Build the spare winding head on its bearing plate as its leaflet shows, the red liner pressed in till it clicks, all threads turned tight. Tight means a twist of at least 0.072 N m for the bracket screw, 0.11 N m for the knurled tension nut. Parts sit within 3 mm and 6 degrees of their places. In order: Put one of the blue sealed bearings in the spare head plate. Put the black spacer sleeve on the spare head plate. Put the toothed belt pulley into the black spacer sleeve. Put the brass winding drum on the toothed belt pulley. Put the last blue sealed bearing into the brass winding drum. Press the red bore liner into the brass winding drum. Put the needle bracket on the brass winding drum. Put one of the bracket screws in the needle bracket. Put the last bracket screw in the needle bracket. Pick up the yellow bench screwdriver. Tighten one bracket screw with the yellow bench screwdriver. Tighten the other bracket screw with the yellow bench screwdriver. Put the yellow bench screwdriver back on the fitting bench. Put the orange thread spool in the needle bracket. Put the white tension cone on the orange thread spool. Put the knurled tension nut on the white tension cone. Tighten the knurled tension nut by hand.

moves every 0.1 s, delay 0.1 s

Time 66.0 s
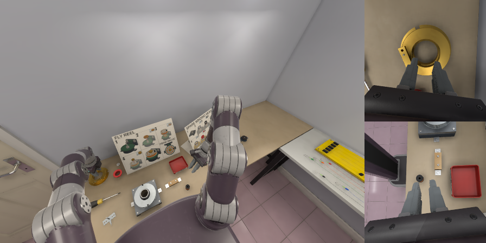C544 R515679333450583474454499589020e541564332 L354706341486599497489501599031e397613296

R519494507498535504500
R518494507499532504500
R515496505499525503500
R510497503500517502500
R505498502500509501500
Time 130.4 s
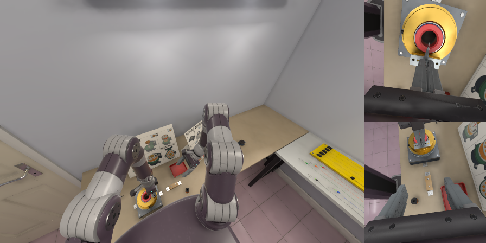C544 R496685334441575470455500589075e530574337 L452709314500600500452500588005e451582304

L499502498
L500503498
L500503499
L500503499
L500503499
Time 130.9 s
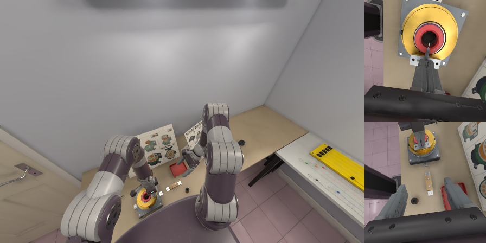C544 R496685334441575470455500589075e530574337 L452710314500600500452500588005e451584305

L500503499
L500499499
hold
hold
hold
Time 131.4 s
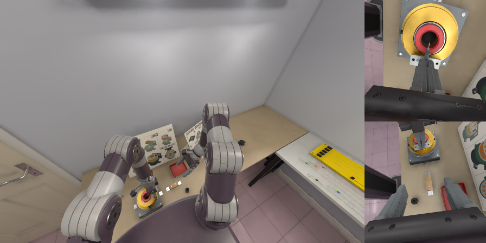C544 R496685334441575470455500589075e530574337 L452710314500600499452501587005e451584305

hold
hold
L500499499501500500515
hold
hold
L499500498
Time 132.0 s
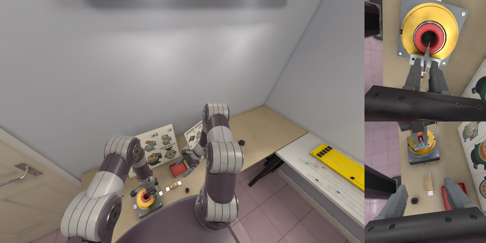C544 R496685334441575470455500589075e530574337 L452710314500600500452500587020e451584305

R498502498501499499495 L499496498
R496509497502495496500 L499487498
R493519495505490492488 L498480497499497501500
R490530494509484487500 L492479493499488502500
R487538493512480485487 L486483489498478504500
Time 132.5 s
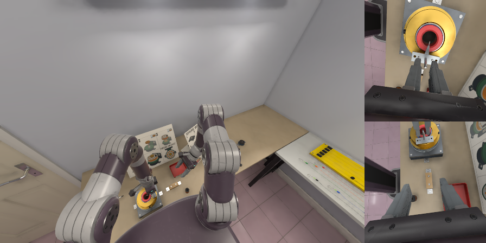C544 R493693333454583468443500582058e521577338 L451704313499600499445500584020e450578301

R485541494514477484500 L482489485496470505500
R485542494516476484486 L480494483495466505500
R485543496518476486500 L480497481495465504500
R485542497519477488489 L480497481494465503500
R485539497519478490500 L481496481494464503500
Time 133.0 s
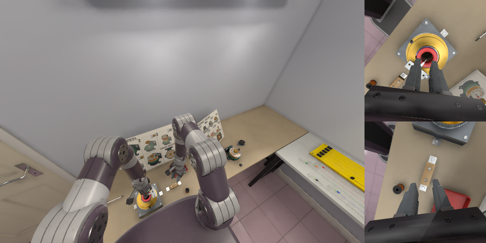C544 R486716331489598482414500551020e496591334 L441700305496599489408500539020e444575297

R486532497517481492496 L482496481493464502500
R490522498513486495500 L482497482493465501500
R494513500509492497500 L483497482493465500500
R497505500 L484496483493465499500
R499501500 L484496484494465499500
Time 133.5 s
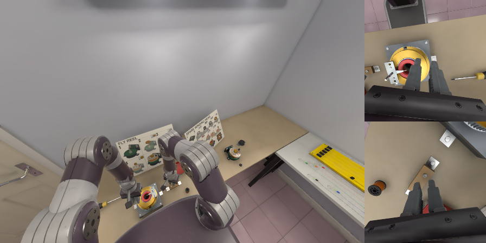C544 R482728330500600500405500531016e487601324 L432699296507597477403501474020e431575296

L484496484494465498500
L485496484494465497500
L485496485495465496500
L484497485495465496500
L484496485496464495500
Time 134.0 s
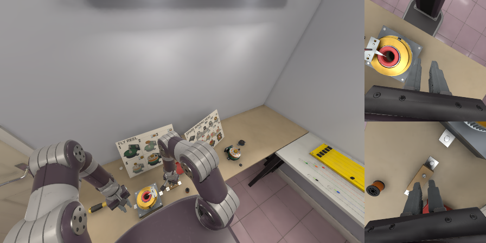C544 R482728331500600500405500531016e487601323 L423697288528594479439500421020e413575290

R501499499500499500500 L485496486497465495500
L485496487497465494500
L484496488498465494500
L483496489499465494500
L483496489500465494500
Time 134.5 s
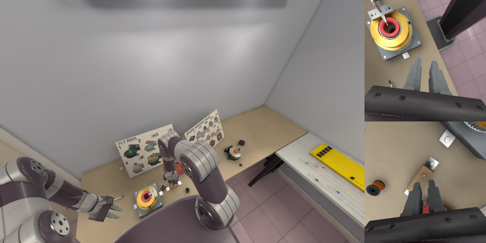C544 R482728331500600500405500530016e488601323 L414695282546589500500500400020e395576274

L483496490501465494500
L482496490502465494500
L482496490502465494500
L481496490503465495500
L481496490503467496500
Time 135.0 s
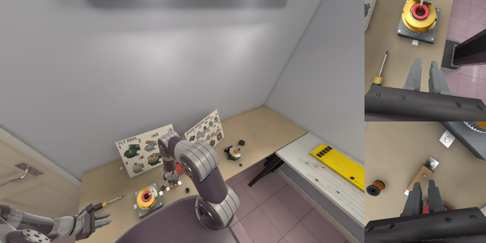C544 R482728331500600500405500530016e488601324 L404693276545582534560501420020e385577254

L483496491503471496500
L488497494503478497500
L492498496502486499500
hold
hold
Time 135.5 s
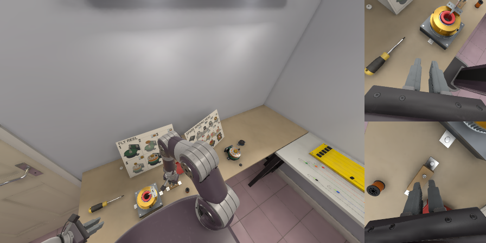C544 R482728331500600500405500530016e488601324 L397692273534579552584500445020e383578242

L502499500500500500500
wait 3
R502500500 L502499500
R503500500 L503499500
hold
hold
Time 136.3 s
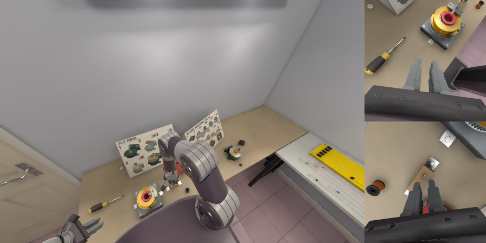C544 R483728331500600500405500530016e488601324 L398692274534579552584500445020e383578242

hold
R499505495
R497510492
R497512493
R499509497
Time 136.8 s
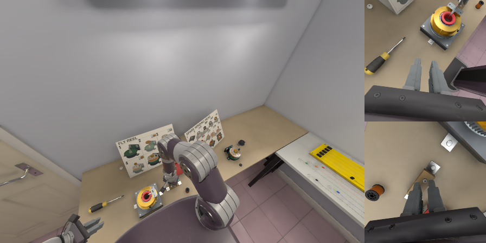C544 R481731329500600500405500530016e487605322 L398692274534579552584500445020e383578243

R501505498
hold
hold
hold
hold
R501499500500500501484
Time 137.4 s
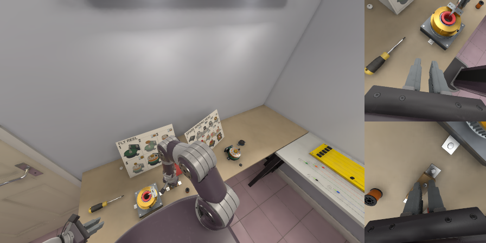C544 R481733328500600500405500530016e487606322 L398692274534579552584500445020e383578242

hold
R501500500
hold
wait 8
R500500499
hold
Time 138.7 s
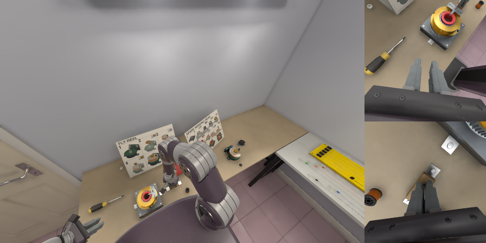C544 R481733329500600500405500530008e487606322 L398692274534579552584500445020e383578242

hold
hold
Re503501497
Re508502491
R501494500e512497486
R501485500e514490485
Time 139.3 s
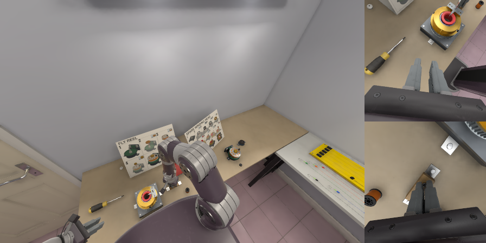C544 R481733328499600500405499530008e488606321 L398692274534579552584500445020e383578242

R497473499e513479481
R491463498e507470481 Le500500500
R482463495500499499500
R472465491500498500500
R465466491500497500500
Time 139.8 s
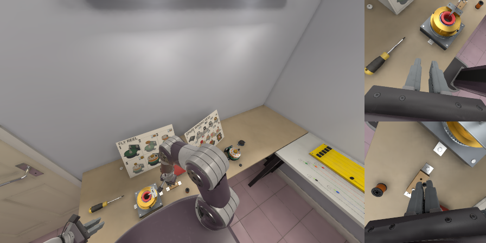C544 R476720327500600500404500529008e489594312 L398693274534579552584500445020e384579243

R461470489499497500500
R458480488499497500500
R457490488499497500500
R467500491499497501500
R481507495
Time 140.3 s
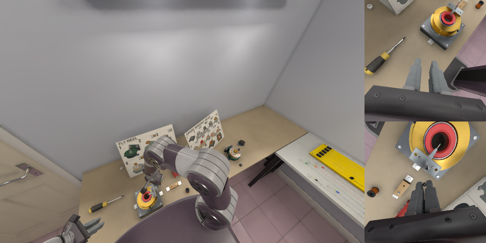C544 R455709322501600501403501524007e480590305 L398693274534579552584500445020e384579243

R493508498
hold
hold
hold
R500502499
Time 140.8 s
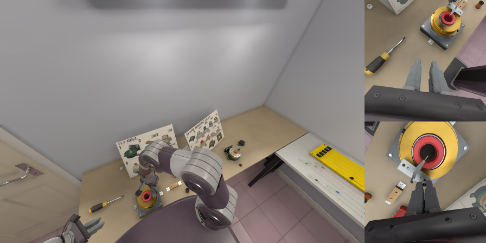C544 R452712321500600500403500523007e479592305 L398693274534579552584500445020e384579242

R500504500
R500503500
hold
hold
hold
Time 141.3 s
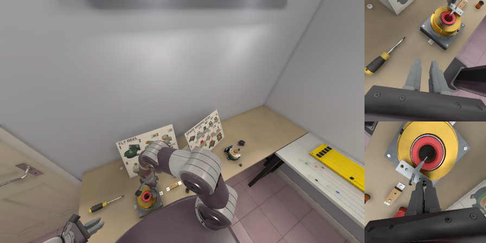C544 R451713321500600500403500523007e479593305 L398693274534579552584500445020e384579243

R502500499
R502502500
R502503500
R501499500
R502499500
hold
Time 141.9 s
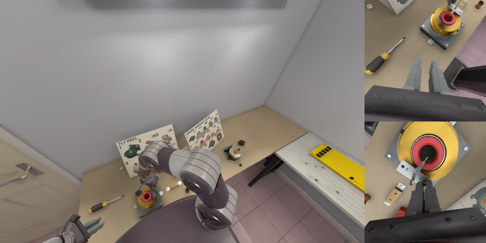C544 R452713321500600500403500523007e479593305 L398693274534579552584500445020e384579243

hold
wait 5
R501501499
R500503499
R501499500
R501499499
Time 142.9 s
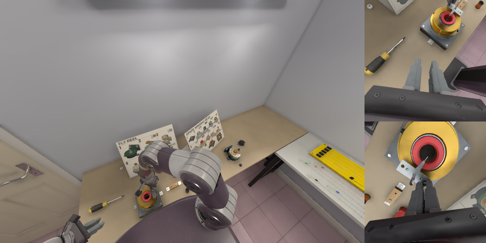C544 R451713321500600500403500523007e478593306 L398693274534579552584500445020e384579243

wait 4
R501499500
hold
hold
hold
R501501500
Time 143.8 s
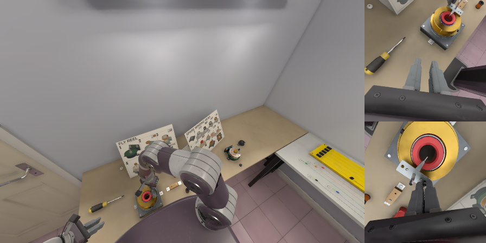C544 R452713321500600500403500523007e479593305 L398693274534579552584500445020e384579243

R502503500
R501499500
hold
hold
hold
hold
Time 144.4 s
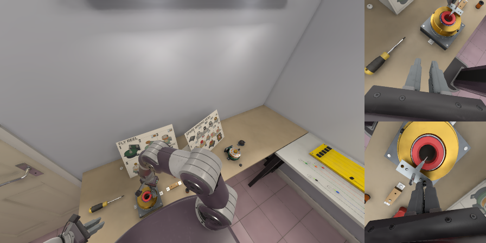C544 R451713321500600500403500523007e479593305 L398693274534579552584500445020e384579243

hold
R502499500498500500500
R502500500496500501500
R502500500493500502500
R501500500492500502500
R501499500493500502500
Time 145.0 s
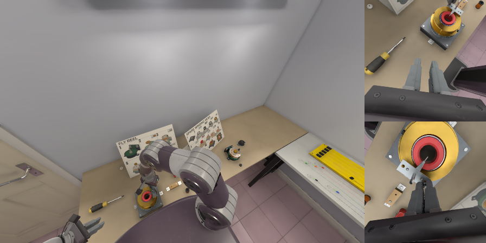C544 R452713321498600493403500523007e480594308 L398693274534579552584500445020e384579243

R501499499495500502500
hold
R501500499499500500500
hold
R501499500
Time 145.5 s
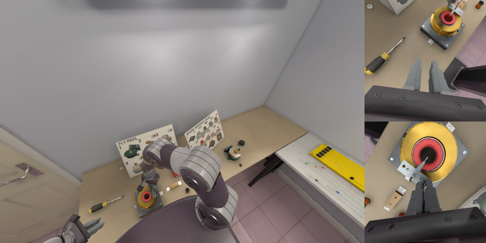C544 R452713321497599486403500523007e481595310 L398693274534579552584500445020e384579243

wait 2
R501499499
R501500498
R501502499
R501503499
R501503500
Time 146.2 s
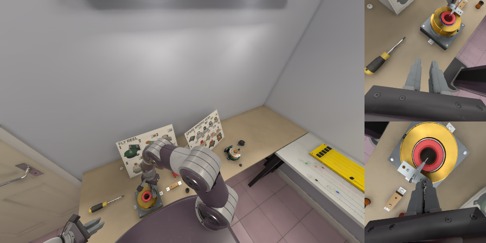C544 R451714321497599486403500523007e480596310 L398693274534579552584500445020e384579243

R501503500
R501499500
hold
hold
hold
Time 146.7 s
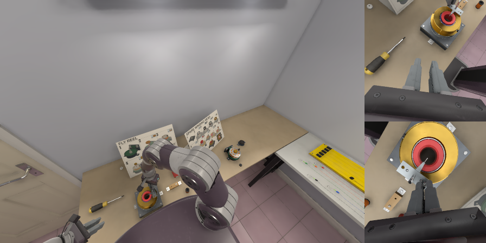C544 R452714321497599486403500523008e480596310 L398693274534579552584500445020e384579243

hold
hold
R501499500500500500510
R501499500500500500508
hold
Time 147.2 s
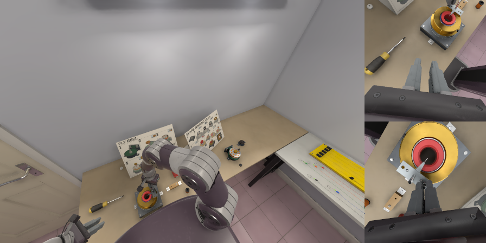C544 R451714321497599486403500523008e480596310 L398693274534579552584500445020e384579243

hold
hold
hold
R502496500
R504489500
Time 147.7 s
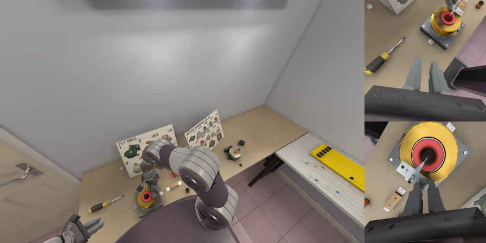C544 R451714321497599486403500523016e480595310 L398693274534579552584500445020e384579242

R512485503501499500500
R528488509503496500500
R541496515504494499500
R547505518505494499500
R548515518505494498500
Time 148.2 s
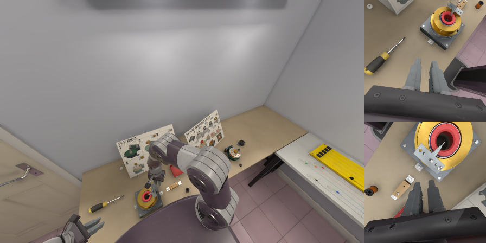C544 R466710327498600491401499516016e488590313 L398693274534579552584500445020e384579243

R546524517505494498500
R542530515505494499500
R538531514505495499500
R533529512504496499500
R525522508503497499500
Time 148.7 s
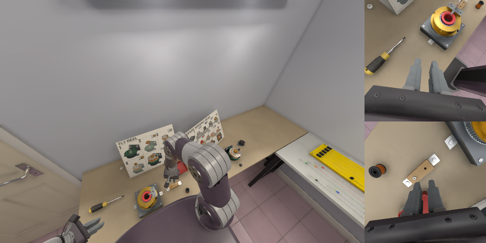C544 R486725334499600498400500507016e496600321 L398693274534579552584500445020e384579242

R515513504503498500500
R507506502502499500500
hold
hold
R501505495
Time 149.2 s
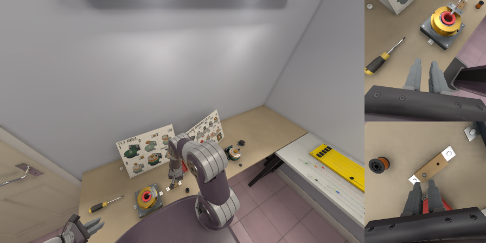C544 R490728335500600500400500505016e498603323 L398693274534579552584500445020e384579242

R500511491
R500512492e496512496
R500509496e499510497 Le500500500
R500505498
hold
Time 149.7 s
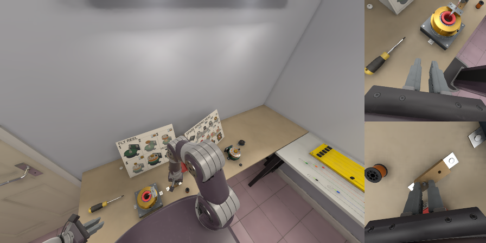C544 R489733333500600500400500505016e497607322 L398692274534579552584500445020e384578242

hold
R501499500500500500484
hold
hold
hold
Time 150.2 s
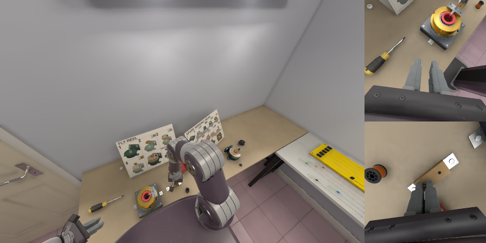C544 R489733333500600500400500505008e496607322 L398692274534579552584500445020e384578242

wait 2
R501490499
R500480498500499500500
R491475492500496500500
R480475484500492500500
R469476477500488500500
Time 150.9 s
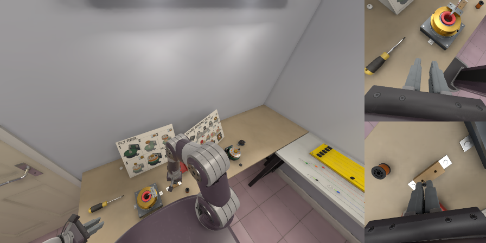C544 R485724330500600501400500499008e494598317 L398692273534579552584500445020e383578242

R462477472499485500500
R459477469499484500500
R459477468499483500500
R460478469499484501500
R464481472499485501500
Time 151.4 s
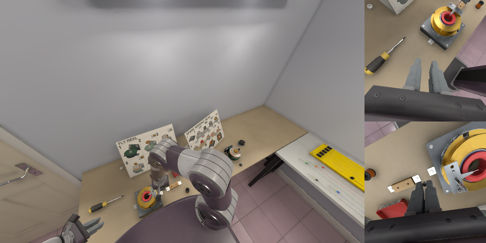C544 R465712315501600501404501471008e484589303 L398692274534579552584500445020e384578243

R474491480499489501500
R485502488499494500500
R494505495
hold
hold
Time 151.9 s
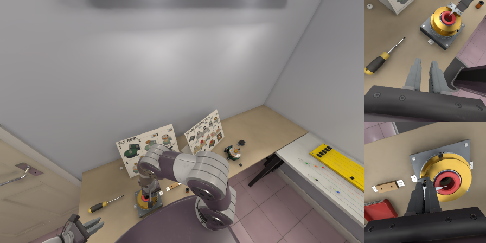C544 R457711310501600500408501462008e480589299 L398692274534579552584500445020e384578243

hold
hold
R501501499
R500503499
R501504500
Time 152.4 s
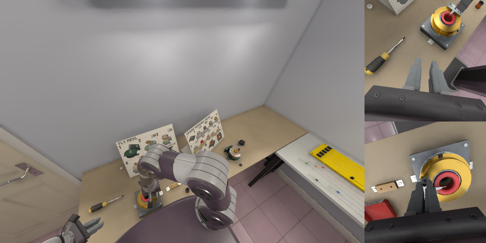C544 R456712310500600500408501462008e480589299 L398692274534579552584500445020e384578243

R501504500
R501504500
R501503499
R501503500
R501499500
